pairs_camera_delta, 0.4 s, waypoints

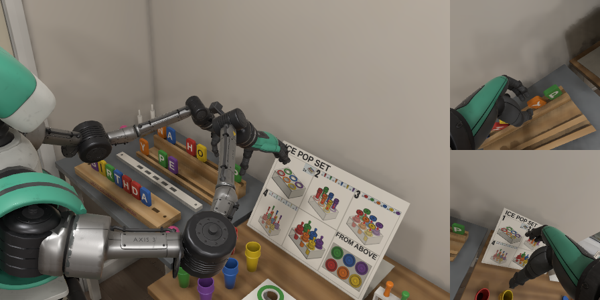R 97 37 1211, 2 74 67, 86 -35 36, 96, tips 15 -12 123, 21 106 124, 4 106 125, -13 107 122, -28 104 102. L -13 5 1541, -4 85 52, -69 35 -63, 25, tips 15 -27 124, 24 -67 125, 6 -67 125, -10 -40 66, -22 -39 59. Base. Camera 993, 2 -84 -54

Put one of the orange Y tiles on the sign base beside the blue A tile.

R: position x=+0 y=+0 z=+0 | L: position x=+10 y=+7 z=+12 rotation rx=+1.0 ry=+0.7 rz=-0.2 grip=-1 middle middle_x=+0 middle_y=+1 middle_z=+0 little little_x=+1 little_y=+0 little_z=-1 | base forward=+0 left=+0 turn_left=+0.0
